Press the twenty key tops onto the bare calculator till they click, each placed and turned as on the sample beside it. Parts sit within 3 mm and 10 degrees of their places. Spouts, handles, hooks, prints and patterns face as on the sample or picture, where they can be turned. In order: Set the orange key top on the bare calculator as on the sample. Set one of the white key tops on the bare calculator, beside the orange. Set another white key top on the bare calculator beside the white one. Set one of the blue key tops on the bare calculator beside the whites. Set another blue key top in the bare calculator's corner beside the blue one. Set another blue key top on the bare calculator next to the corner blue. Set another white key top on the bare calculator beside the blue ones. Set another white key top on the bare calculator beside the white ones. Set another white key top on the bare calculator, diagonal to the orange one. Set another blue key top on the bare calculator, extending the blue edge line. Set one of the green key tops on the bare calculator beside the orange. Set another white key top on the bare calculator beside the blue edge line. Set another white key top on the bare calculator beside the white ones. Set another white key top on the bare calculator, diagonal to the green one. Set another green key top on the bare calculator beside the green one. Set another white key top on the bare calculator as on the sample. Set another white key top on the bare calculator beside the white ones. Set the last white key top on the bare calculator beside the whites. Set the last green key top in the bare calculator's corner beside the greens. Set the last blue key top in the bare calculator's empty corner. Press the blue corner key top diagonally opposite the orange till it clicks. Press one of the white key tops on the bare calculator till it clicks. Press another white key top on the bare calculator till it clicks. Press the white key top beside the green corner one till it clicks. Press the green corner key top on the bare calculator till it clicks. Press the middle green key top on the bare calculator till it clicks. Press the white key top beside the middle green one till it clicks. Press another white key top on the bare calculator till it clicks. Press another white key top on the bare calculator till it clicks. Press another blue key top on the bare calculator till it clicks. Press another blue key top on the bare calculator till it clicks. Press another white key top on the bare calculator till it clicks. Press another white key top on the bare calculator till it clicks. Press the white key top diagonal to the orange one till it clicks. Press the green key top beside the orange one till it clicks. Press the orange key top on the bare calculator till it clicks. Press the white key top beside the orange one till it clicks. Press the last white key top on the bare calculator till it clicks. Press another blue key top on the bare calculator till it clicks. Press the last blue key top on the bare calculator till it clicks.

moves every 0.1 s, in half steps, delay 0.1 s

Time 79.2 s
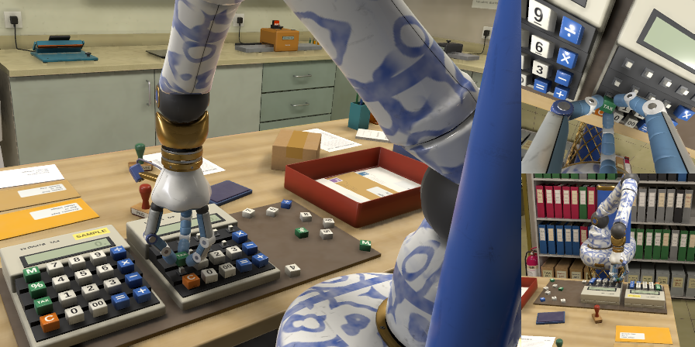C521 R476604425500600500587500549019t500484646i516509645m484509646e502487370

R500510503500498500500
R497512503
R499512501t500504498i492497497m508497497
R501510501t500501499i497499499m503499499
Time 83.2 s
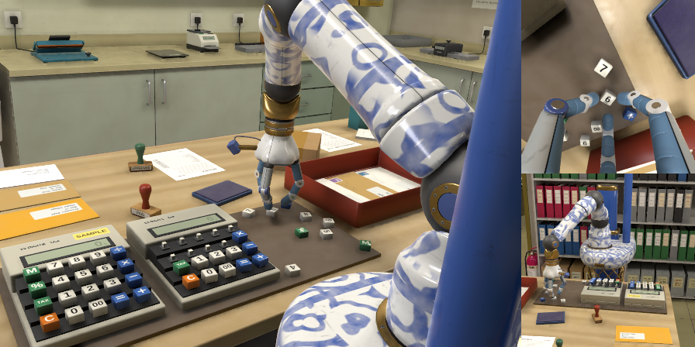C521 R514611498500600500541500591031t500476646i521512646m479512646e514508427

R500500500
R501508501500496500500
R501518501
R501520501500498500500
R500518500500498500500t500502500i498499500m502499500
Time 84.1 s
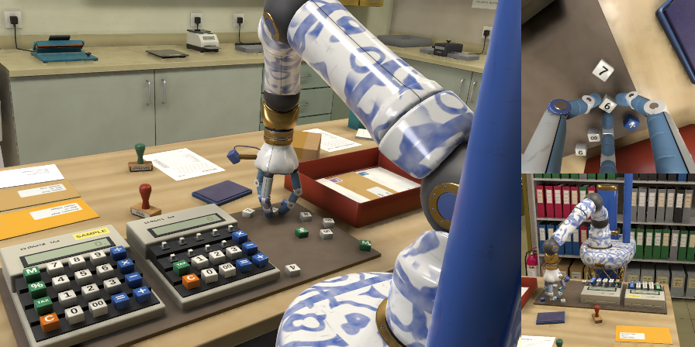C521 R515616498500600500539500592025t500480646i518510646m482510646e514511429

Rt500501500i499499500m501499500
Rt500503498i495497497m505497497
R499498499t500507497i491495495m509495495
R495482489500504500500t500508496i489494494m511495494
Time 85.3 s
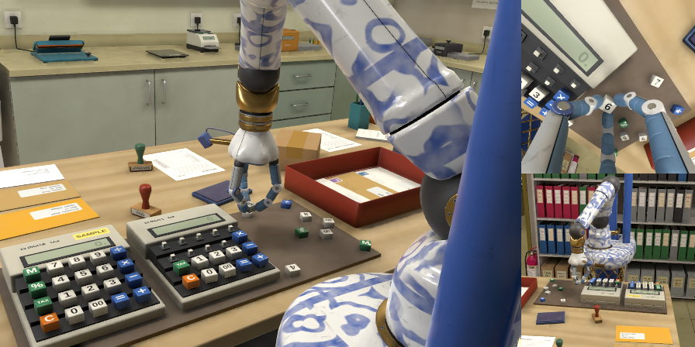C521 R501601466500600501564500577019t500484646i516509646m484509645e508491402

R461500404497526500500
R472500427497518500500
R481500452497512500500
R489506477
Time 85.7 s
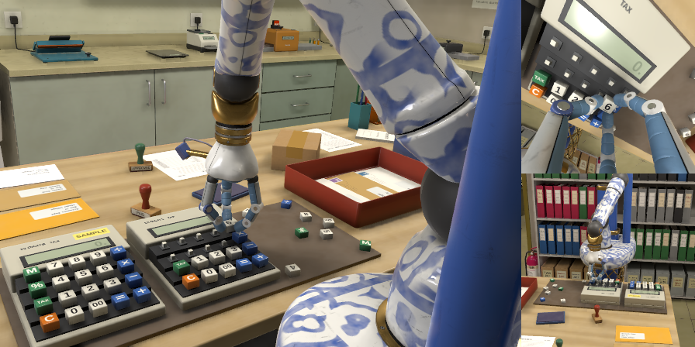C521 R493601447500600501576500564019t500484646i516509646m484509645e506486387

R496510493499502499500
Ri489496495m510496496
hold
hold
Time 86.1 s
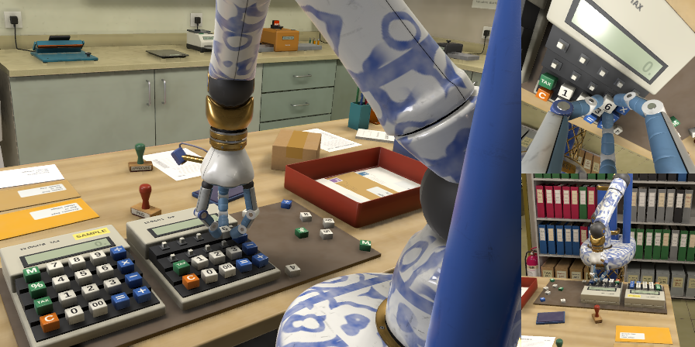C521 R492602445500600500578500563019t500484645i516509646m484509646e505486385

R500506500500504500500
R499512501500506500500
R500514503500504500500
R501512501t500504498i492497496m508497496
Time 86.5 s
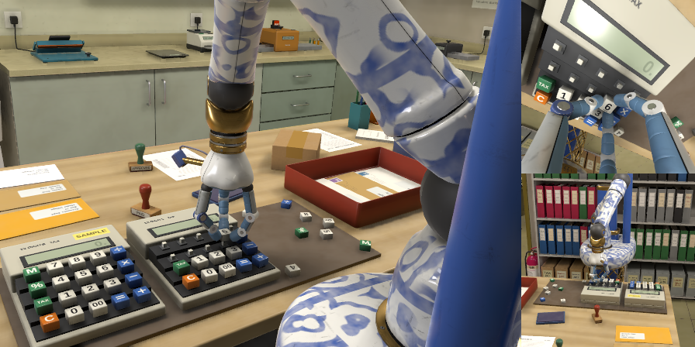C521 R491604445500600500580500561019t500484645i516509646m484509646e505487386

R500508500t500501499i497499499m503499499
R500506500t500499500i501500500m499500500
hold
Rm501500500
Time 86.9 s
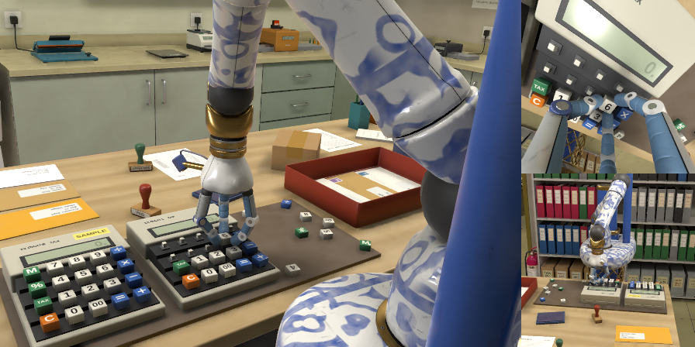C521 R492606445500600500580500560022t500483645i517509646m482509646e504488387

Rt500501500i499500500
hold
R500500500
hold
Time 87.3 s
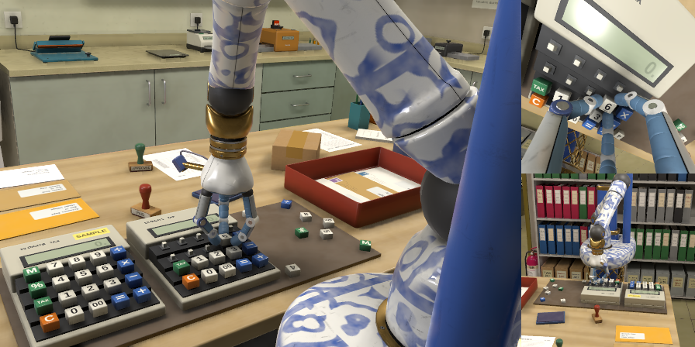C521 R492606445500600500580500560022t500483646i517510647m482510646e504488387

Rt500497499i502502499m498501499
R500498500t500496499m497501499
Ri502502499m497502499
Rt500498500i501501500m499501500
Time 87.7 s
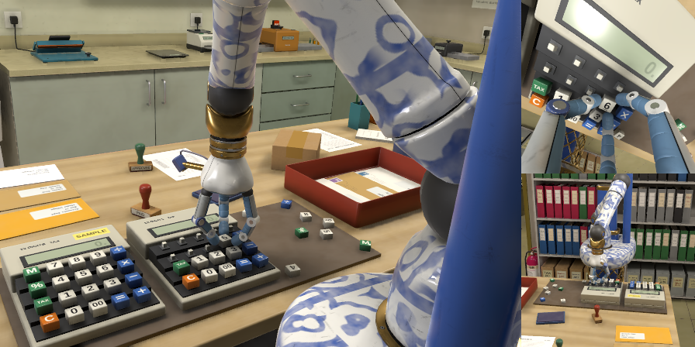C521 R492605445500600500580500560027t500480645i519511646m481511645e504488387

Rt500498501i501500501m499501501
R500498500i501500501
R501494501t500498501
R504488501t500499501
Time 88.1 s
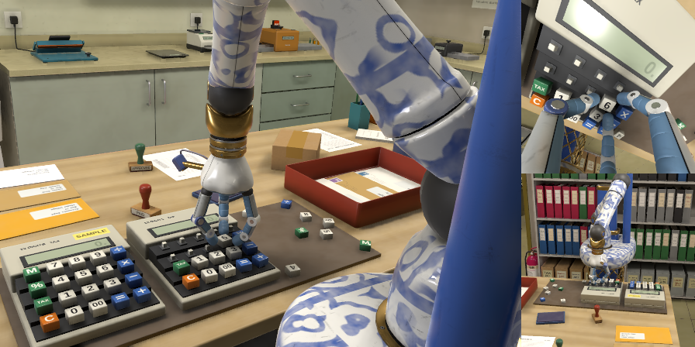C521 R492605445500600500580500560030t500477646i520512646m479512646e504488387

R514482509500498500500
R529478519500496500500
R550482532500494500500
R568488542500492500500e519494532
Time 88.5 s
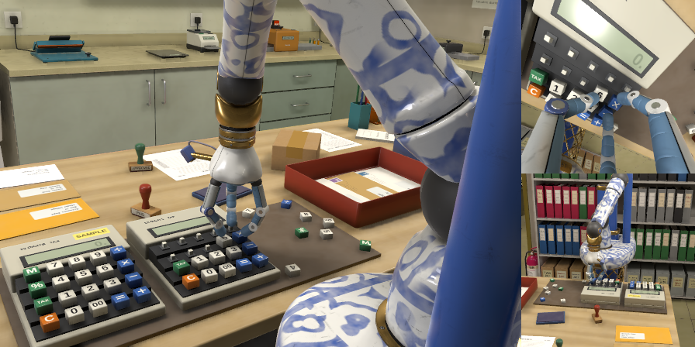C521 R496601448500600500578500562031t500477647i520512646m479512646e506486387

R585494554500490500500
R599498563500488500500
R603502567500486500500
R602506566501486499500
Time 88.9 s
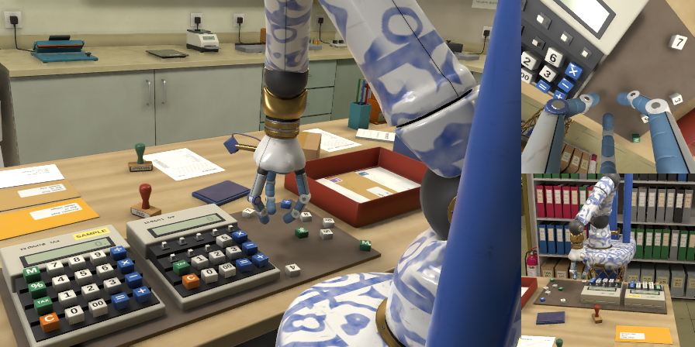C521 R516600460500600500573501568031t500477647i520512646m479512646e513484397

R594514560501488499500
R581526550501490499500
R561534538500494500500
R543536528501496501500
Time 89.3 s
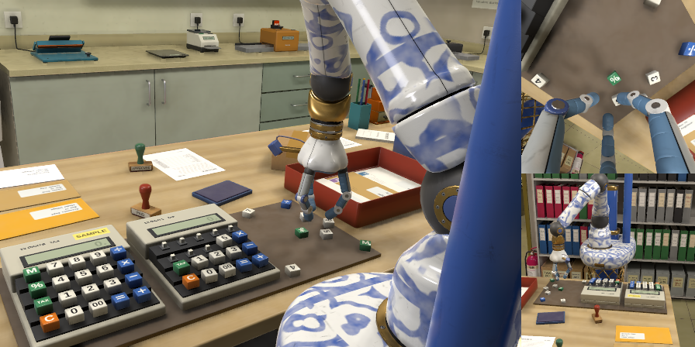C521 R536605472500600499567500574031t500477647i520512646m479512646e520488411

R525532515503496500500
R510522507
R501510501
hold
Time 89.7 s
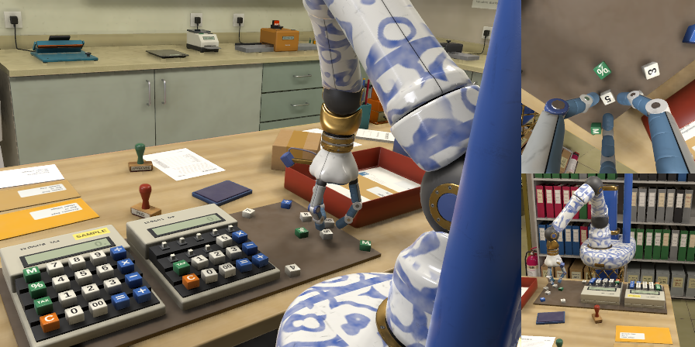C521 R540611475500600500565500576031t500477647i520512646m479512646e523492419

hold
hold
hold
R500510500
R503518500500498500500
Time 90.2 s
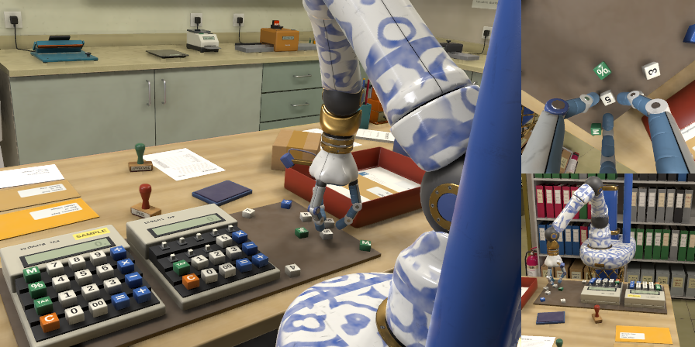C521 R540611475500600500565500576031t500477647i520512646m479512646e523492419

R503520500
R500516500t500503500i498499500m502499500e491514508
R500512500t500505500i496498500m504498500e491512505
R500508500t500505500i496498500e499506504
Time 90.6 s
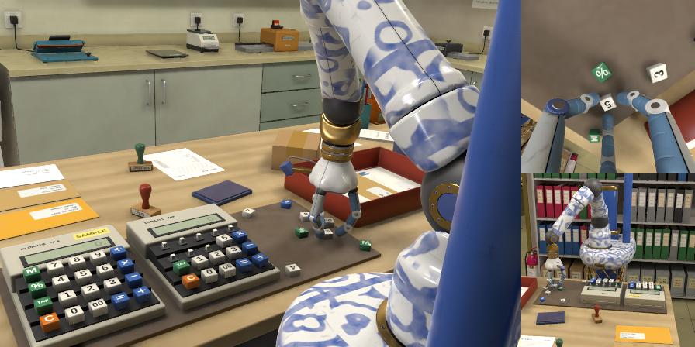C521 R541615475500600500564500576029t500478647i519511646m480511646e522494421

R500504500t500505500i496498500m504498500
Rt500501500i499500500m501500500
Rt500503498i496498498m504497498
Rt500506497i492495496m508494496
Rt500508496i490494495m510493495
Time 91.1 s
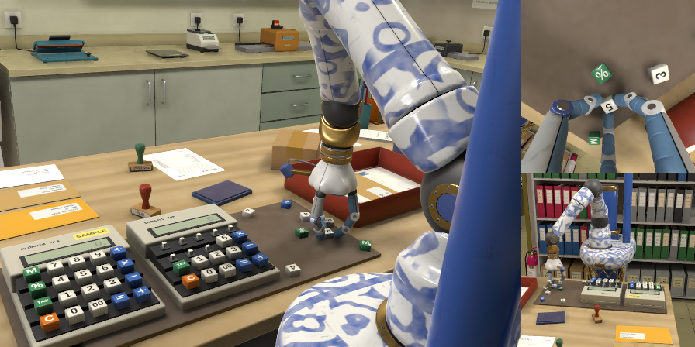C521 R541616475500600500564500576022t500482647i516509646m483511646e522495421

R499494499500496500500t500506497i494496497m508494496
R492486494500490500500t500505498i496498498m506495497
R472474482500472500500
R450464468500452500500
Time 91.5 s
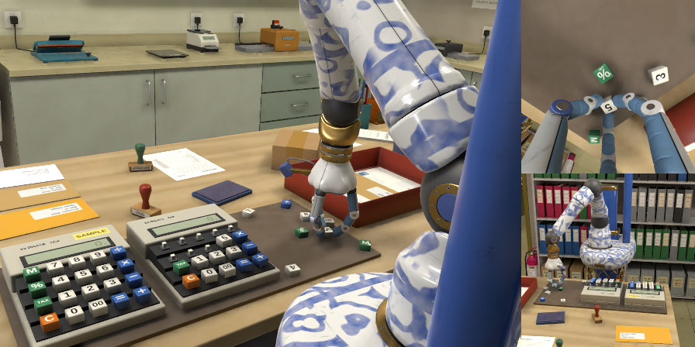C521 R540615475500600500562500579020t500482646i514508645m483510646e522494420

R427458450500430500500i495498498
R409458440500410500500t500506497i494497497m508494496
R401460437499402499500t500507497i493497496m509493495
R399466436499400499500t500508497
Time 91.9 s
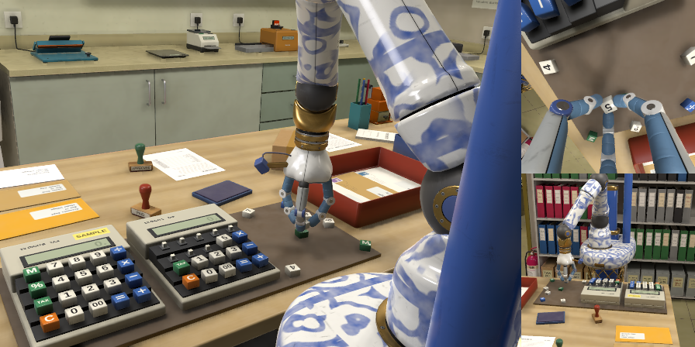C521 R524606465500600501515499599020t500482646i514508646m483510646e522485408

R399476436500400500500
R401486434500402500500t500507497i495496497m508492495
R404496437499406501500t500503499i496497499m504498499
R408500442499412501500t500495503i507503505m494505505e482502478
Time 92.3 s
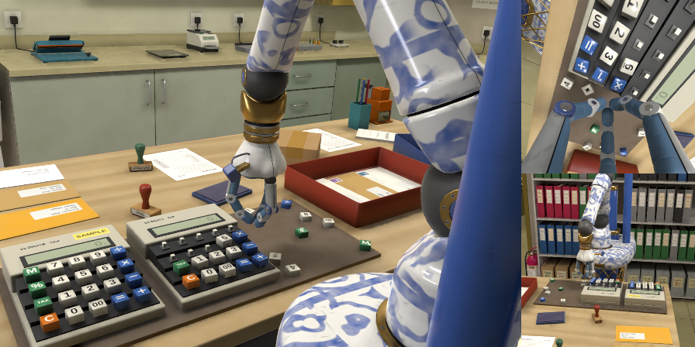C521 R502601451501600501442500581004t500489643i508505642m491504642e521480398

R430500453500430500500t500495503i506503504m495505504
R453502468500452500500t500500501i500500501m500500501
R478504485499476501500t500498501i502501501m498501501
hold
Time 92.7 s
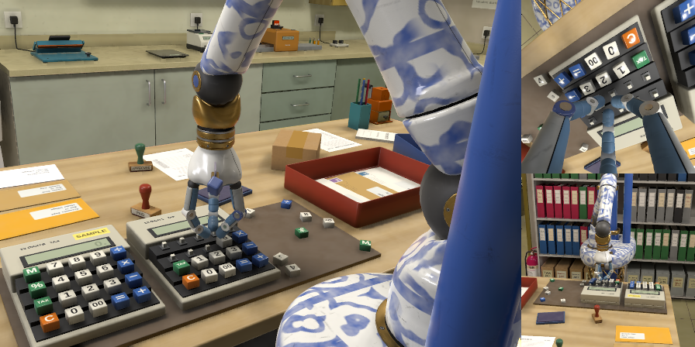C521 R486601441501600501408500539011t500486646i512507645m488507645e518480394

Rm497502502
R500500500500500500500t500497501i503502501m498502501
R504496501500506500500t500492501i507504501m493504501
R511494503499516499500
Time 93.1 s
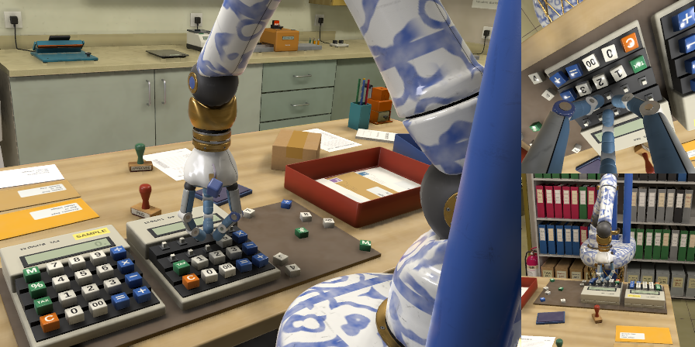C521 R485601441500600500407500536016t500484646i514508646m486508646e518480394

R525494509499532499500t500495500i505503500
R536498515499550496500
R549500519497566494500
R559502521497578494500
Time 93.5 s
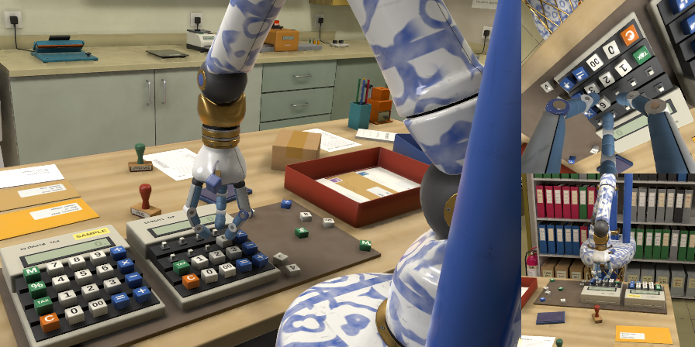C521 R490600443502600499418502557030t500477647i520511646m480512647e518480394

R563500522499584493500
R563500522500586492500
R559502521500582492500
R553502521500574492500e486512505
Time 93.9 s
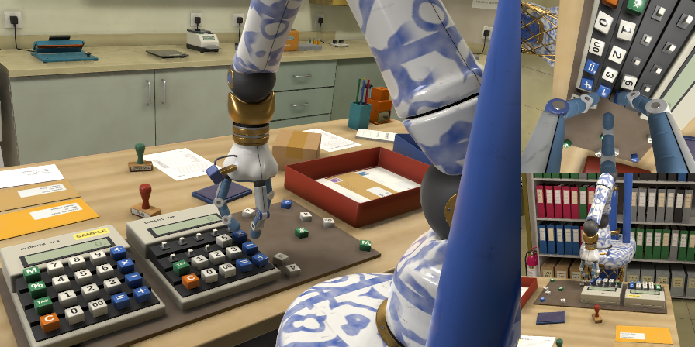C521 R504601447505600496468505595031t500477647i520512646m480512647e519480395

R545516518500558492500e479518509
R529534510500540494500
R517542506501522496500
R507538502501508499500
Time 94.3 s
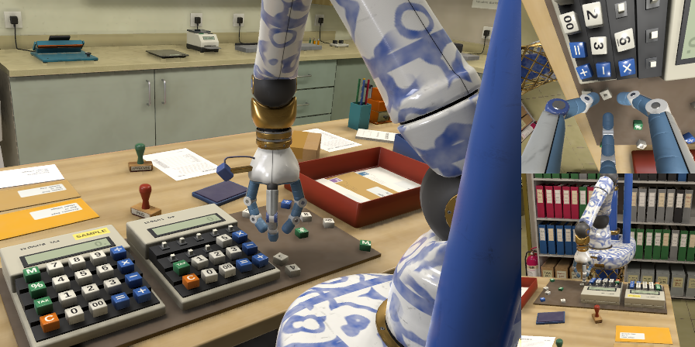C521 R514604450508599493513506599031t500477647i520512646m480512647e515484398

R503524500
R500508500
R500502500
R500500500500500500500
